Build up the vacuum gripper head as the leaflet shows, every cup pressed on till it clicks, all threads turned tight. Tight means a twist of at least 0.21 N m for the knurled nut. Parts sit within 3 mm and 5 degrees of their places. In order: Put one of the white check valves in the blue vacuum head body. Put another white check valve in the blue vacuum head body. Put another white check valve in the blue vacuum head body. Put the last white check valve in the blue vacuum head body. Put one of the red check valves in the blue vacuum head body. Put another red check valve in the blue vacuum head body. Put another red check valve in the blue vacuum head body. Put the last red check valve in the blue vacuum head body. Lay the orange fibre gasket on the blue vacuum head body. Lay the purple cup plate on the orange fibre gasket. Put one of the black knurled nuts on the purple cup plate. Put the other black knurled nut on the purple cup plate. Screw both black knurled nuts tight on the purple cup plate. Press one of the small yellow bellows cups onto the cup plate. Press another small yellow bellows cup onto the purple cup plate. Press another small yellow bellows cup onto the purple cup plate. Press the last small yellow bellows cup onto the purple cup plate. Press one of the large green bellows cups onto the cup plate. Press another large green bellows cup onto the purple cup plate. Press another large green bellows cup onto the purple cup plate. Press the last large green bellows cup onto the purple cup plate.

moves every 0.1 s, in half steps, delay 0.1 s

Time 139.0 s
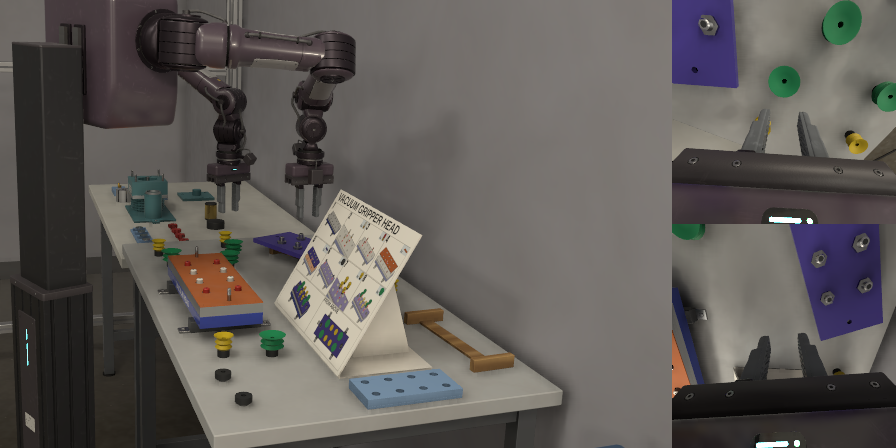C513 R488618768500600500588500547032e498517701 L433628818500600500425500434032e373515835

L496496495
hold
hold
hold
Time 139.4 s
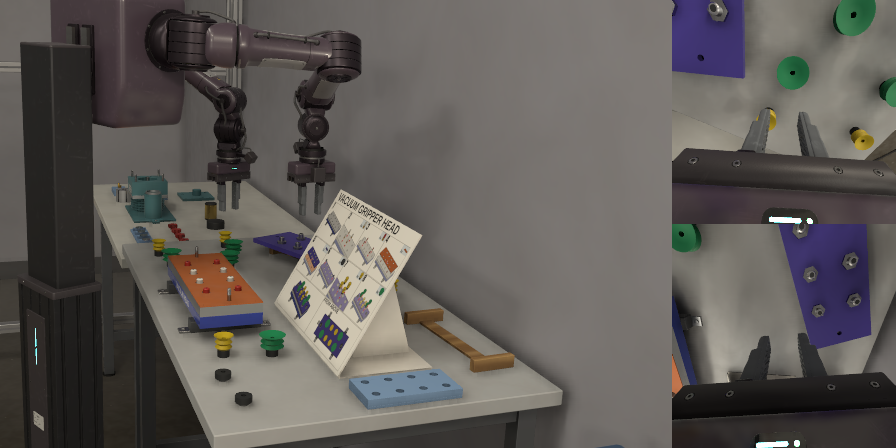C513 R488617772500600500587500549032e500517706 L432628822501600500427500432032e373515837

hold
hold
R523514517500504500500 L523504498500510500500
R548528534500510500500 L547506494500522500500
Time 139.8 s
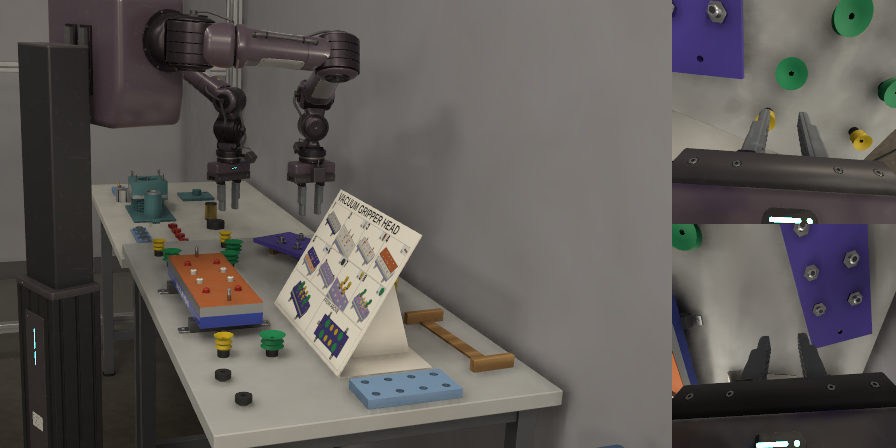C513 R488617772500600500587500549032e500517706 L432628821500600500427500432032e373515836

R562538544500514500500 L563508492500528500500
R573542548500516500500 L572510493500532500500
R573544550500516500500 L574512493500534500500
R568544548502514499500e449530588 L569512492502534499500
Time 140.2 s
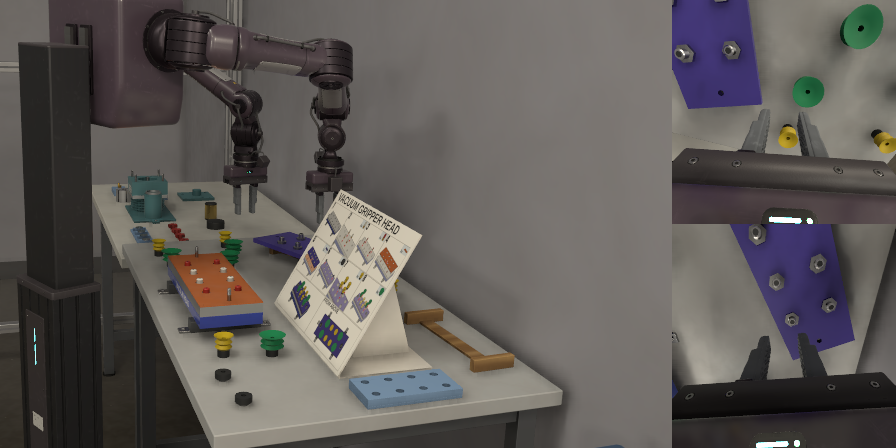C513 R502626782499600499592501540032e496523716 L446630820500600500414500448032e385517831

R552538539501510497500e442532580 L561510493502530499500
R535530528501508497500 L556510495499526498500
R523526517501506497500 L551512494499524498500
R512510509 L549516493500522500500
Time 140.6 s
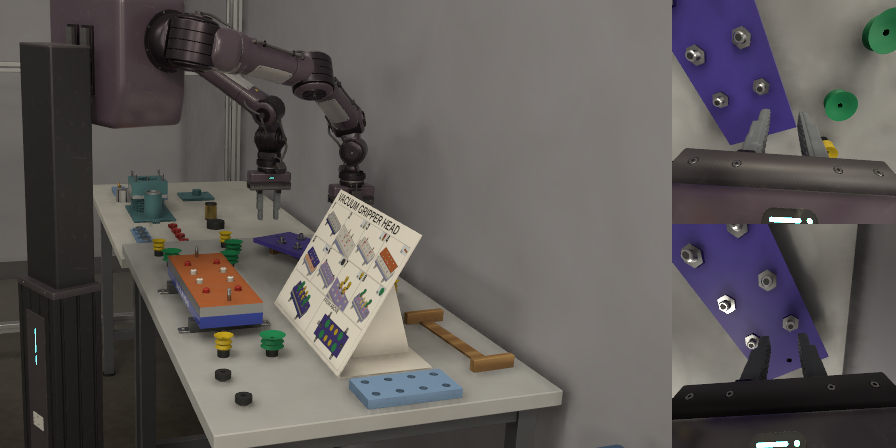C513 R515635791499600499595501532032e485530732 L461633819500600499405500470032e398521821

R500500500 L540518494502520499500
L522510496
L504502499
hold
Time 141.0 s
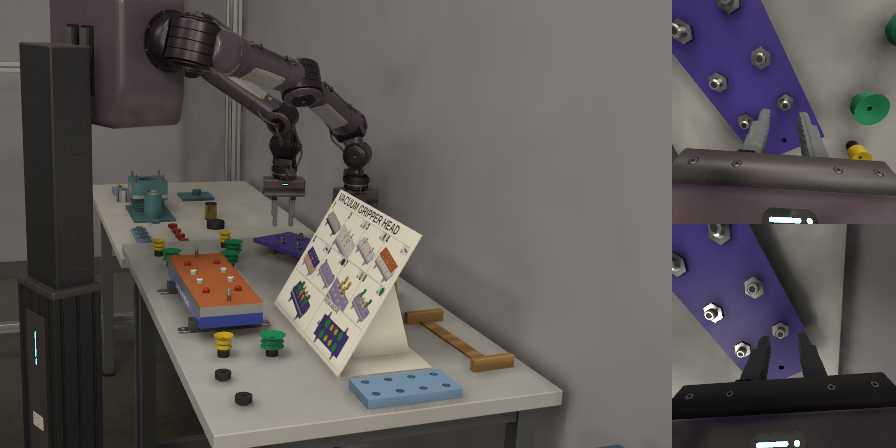C513 R517637793500600500595500531032e480533736 L470637819500600500401500483032e406525812

hold
hold
L497498499
hold
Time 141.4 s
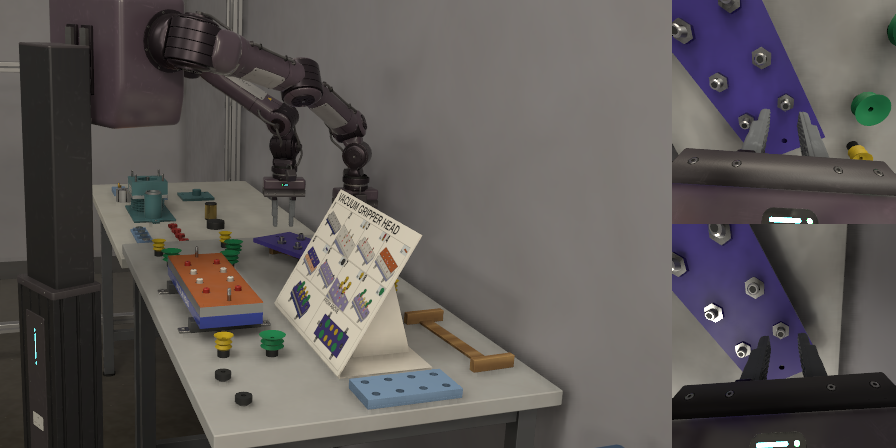C513 R517637793500600500595500531032e480533736 L470637819500600500401500483032e406525812

L495498498
hold
hold
R490510489500502500500 L493512498500502500500e502530489
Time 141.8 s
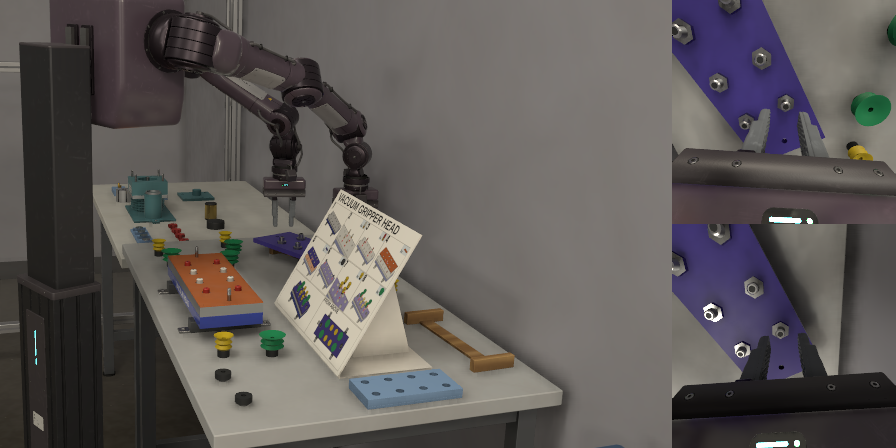C513 R517637793500600500595500531032e480533736 L470637819500600500401500483032e406525812

R486526486 L493528498e502544482
R489530487 L491530499e508538480
R492524490 L495524498
R493520492 L497522497
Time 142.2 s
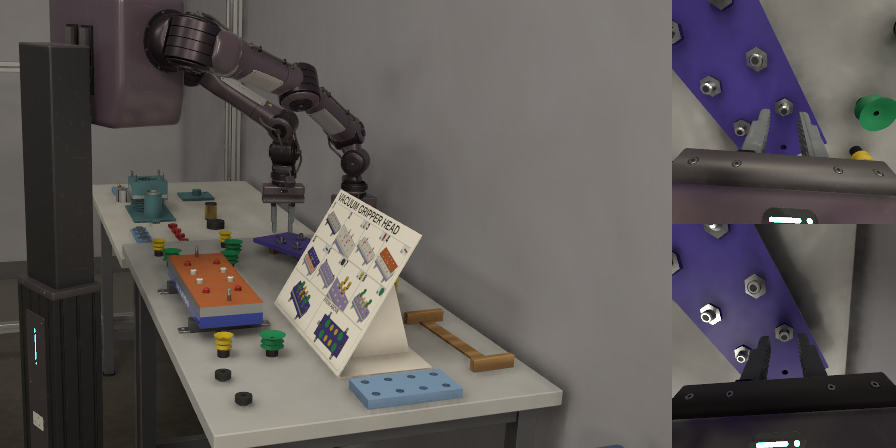C513 R516642792500600500595500530032e478537736 L469642819500600500401500484032e406531811

R494518494 L495520498
L496510499
R492498496502500499500
hold
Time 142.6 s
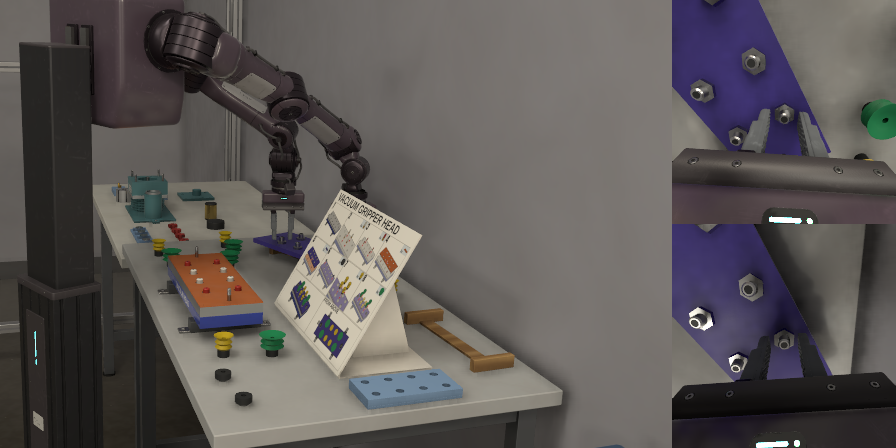C513 R516647792500600500595500530032e472542739 L469646819500600500401500484032e407535808

R495494491500500500468 L495498498500500500468
R493494492
hold
hold
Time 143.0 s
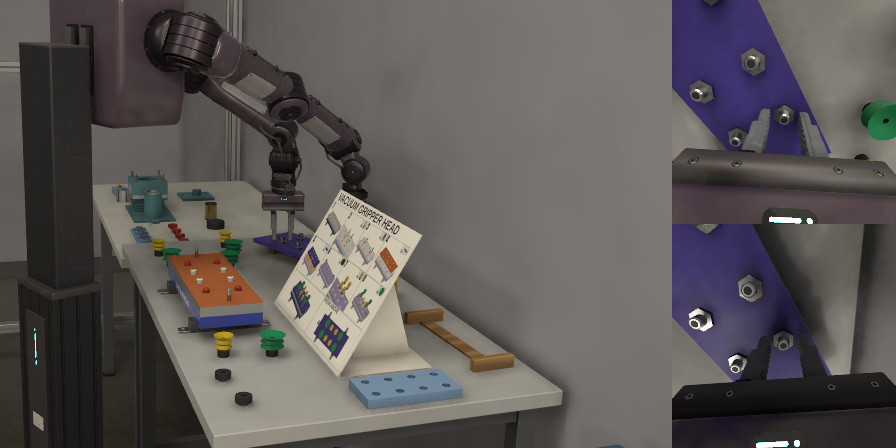C513 R516647792500600500595500530032e472542739 L469647818500600500401500484032e407535808

hold
hold
hold
hold
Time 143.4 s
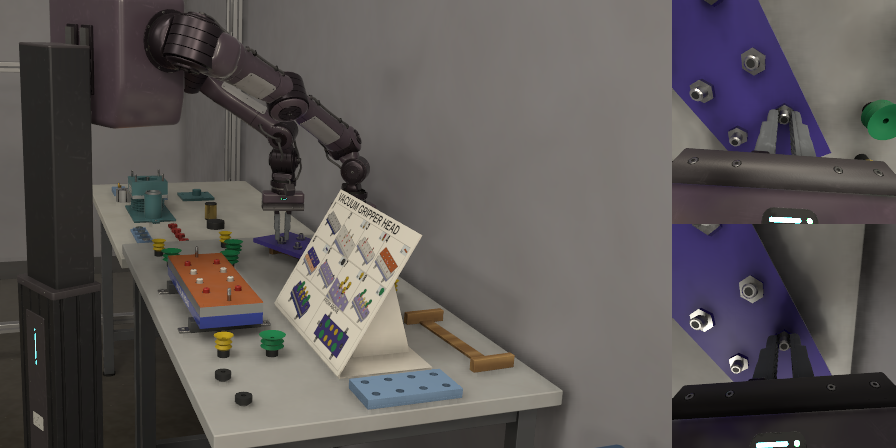C513 R516647792500600500595500530014e472542739 L469647818500600500401500484014e407535808

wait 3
R494486489 L495486498
R494474489 L495476498
R495460493 L498462501
R493448492 L495450498
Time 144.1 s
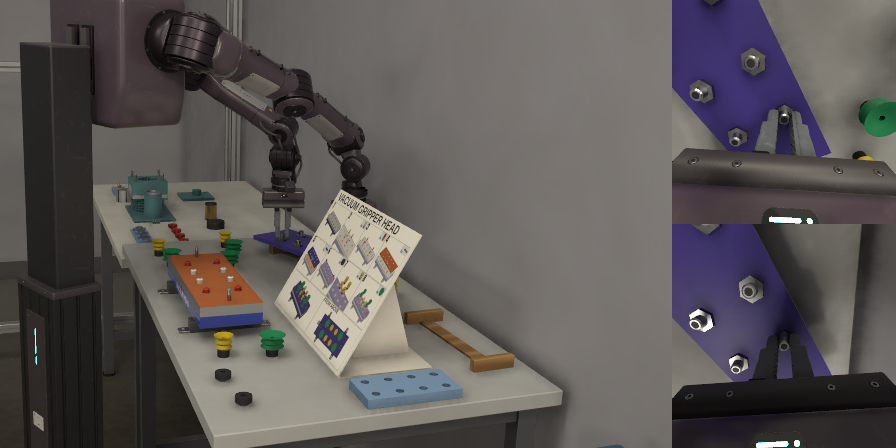C513 R516644792500600500595500530014e475540737 L469644818500600500401500484014e406533809

R492426488 L494426494
R492406488 L493408492
R493394487 L492398490500498500500
R493392486501498502500 L492396488
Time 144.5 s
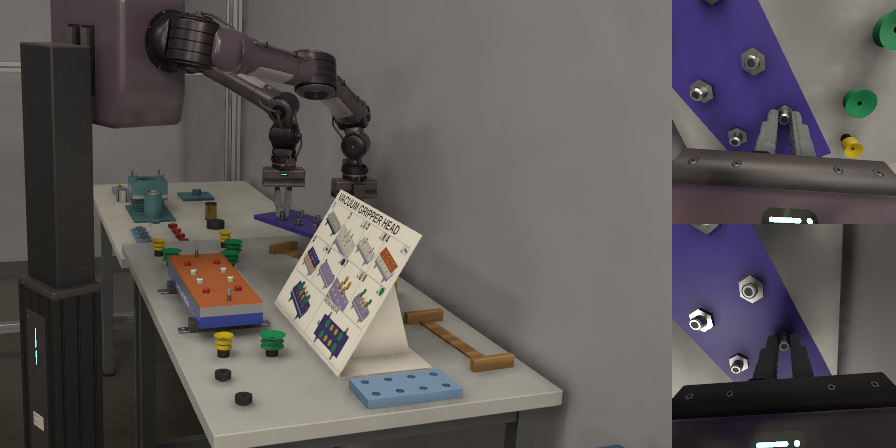C513 R516628791500600500595500530014e488529728 L469627817500600500401500484014e403523816

R493392487e520438480 L492396488498498501500
R494394489499498503500 L492396488
R494394489498496501500e504426494 L492396488500498500500
R494394489e498414494 L492396488500498500500e491436499
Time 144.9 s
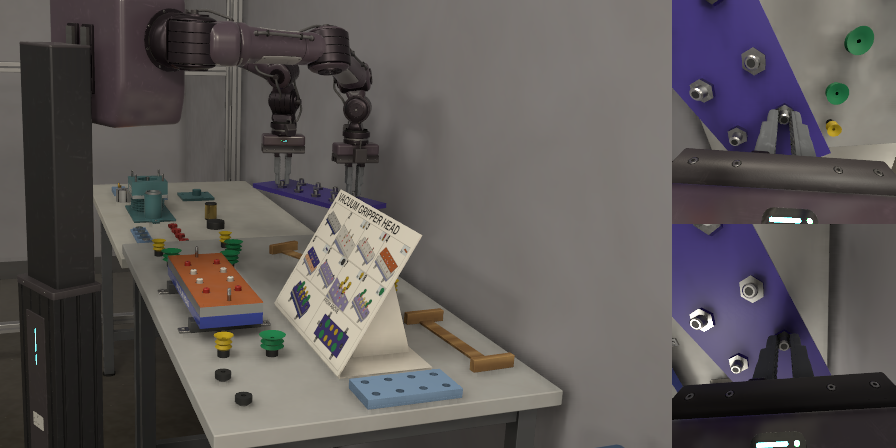C513 R515605789500600500595500532014e494515721 L468604815500600500402500482014e399510821

R493392487500498500500e492418496 L491394486500498500500e499420485
R494394489500498500500e487426498 L491394486500498500500e496422482
R496408489500498500500e484438502 L492408488500498500500e497434480
R497424491e480448505 L494424489e499448479
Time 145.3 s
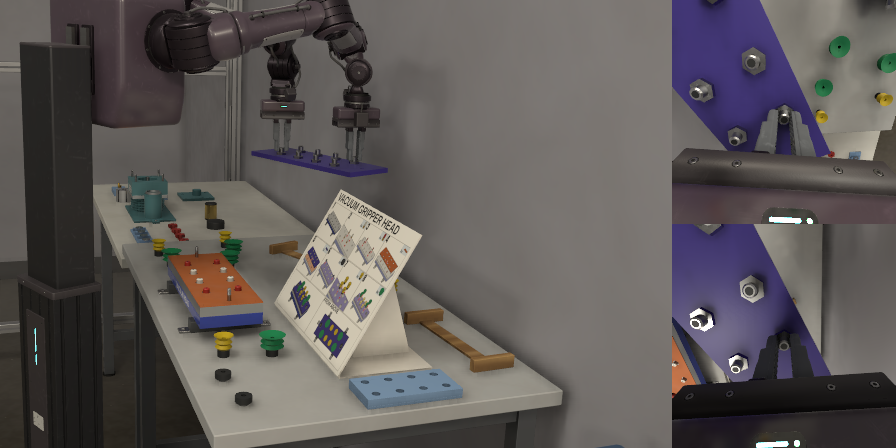C513 R515582787500600500594500533014e494496717 L467582812500600500402500480014e395493821

R496456495e484470510 L494456496e505474485
R497484499 Le507492491
L496498501
hold
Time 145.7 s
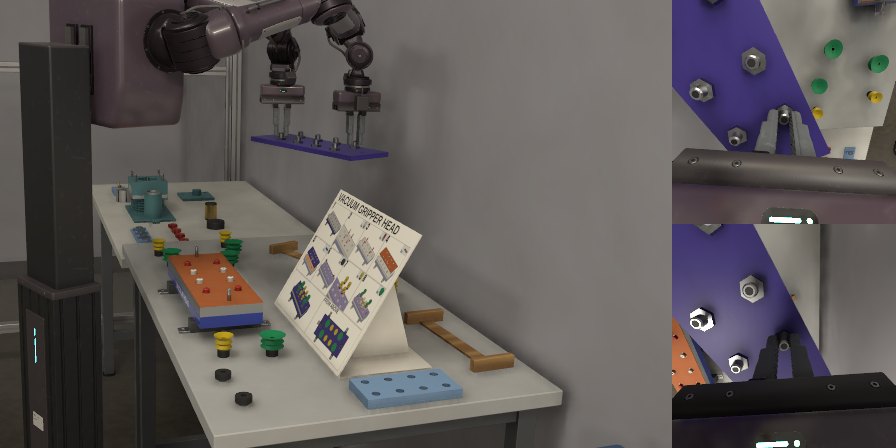C513 R515575786500600500594500533014e492488715 L467575811500600499402500480014e394485818

B499500499
B493501493
B482502482
B469503468
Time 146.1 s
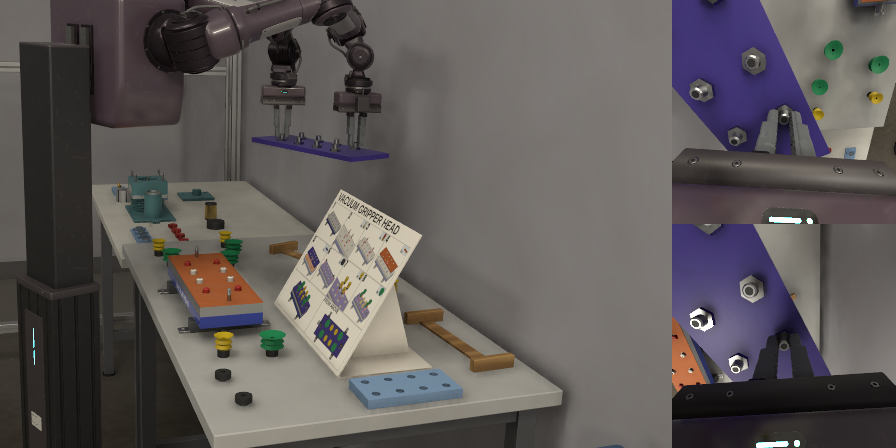C513 R515575783499600500595501532014e491488714 L468575810500600499402500481014e394485818

L488490490502500499500 B457505457
B448507448
B443508442
B440508438
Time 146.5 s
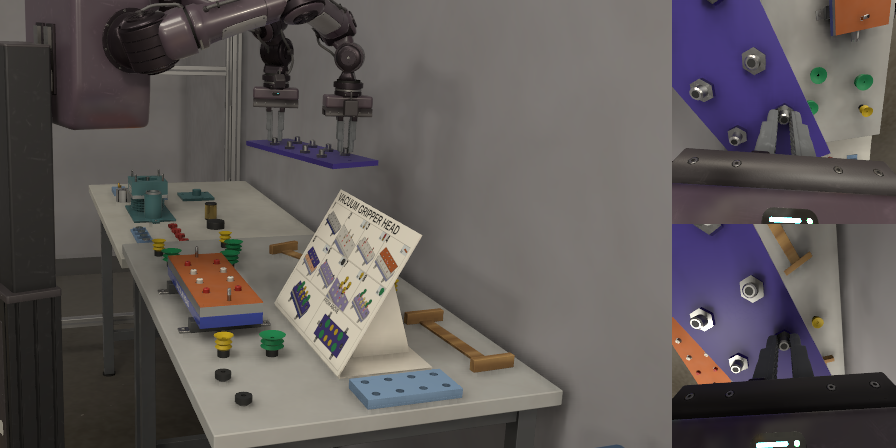C513 R506574750500600501598500518014e476487687 L463574782500600500400500496014e392485804

B440509439
B442509441
B449507447
B457506455
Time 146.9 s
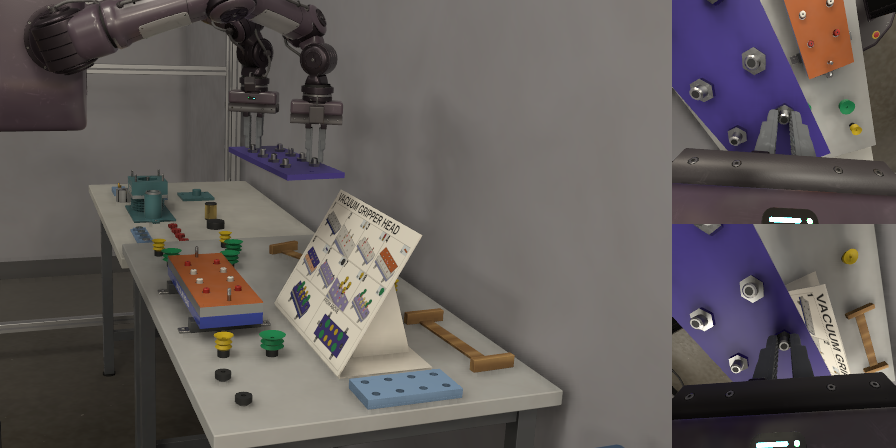C513 R489575710500600501600500500014e447488655 L453574750500600500401500514014e387485784

B466504465
B478502477
B491501490
hold
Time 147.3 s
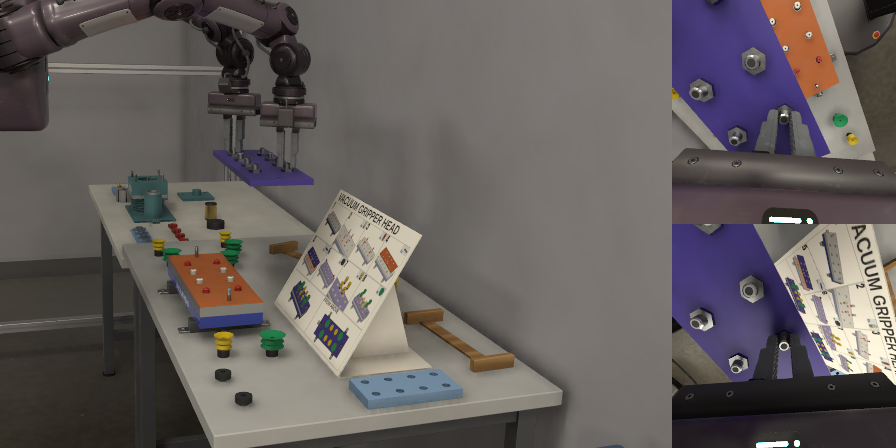C513 R477574691500600501600500490014e428488639 L445574734500600500403500523014e383485772

hold
hold
L489492498
hold
